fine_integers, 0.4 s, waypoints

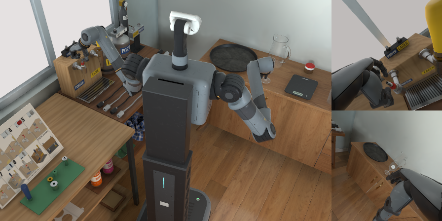R 512 -324 212, 0 0 -100, 100 0 0, 96, tips 17 -13 122, 29 106 123, 6 107 125, -18 107 121. L 298 657 289, -3 1 -100, -12 -99 0, 15, tips 17 -24 108, 26 -68 109, 6 -44 74, -13 -40 66. Base. Camera -1064 -322 1395, 69 24 -68, 32 -95 -1
51168,-32424,21166,-22208,-22218,5,9600,1683,-1270,12193,2906,10596,12349,560,10700,12461,-1797,10679,12108,29799,65737,28882,-31292,1914,431,1534,1707,-2412,10771,2588,-6803,10927,560,-4389,7404,-1312,-4024,6571,0,0,0

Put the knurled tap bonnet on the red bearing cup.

51155,-32426,21172,-22208,-22219,4,9600,1682,-1267,12195,2905,10593,12350,560,10697,12462,-1797,10676,12109,29797,65741,33142,-31300,1906,434,1566,1707,-2420,10771,2523,-6816,10921,560,-4392,7473,-1332,-4023,6592,-3,1,2
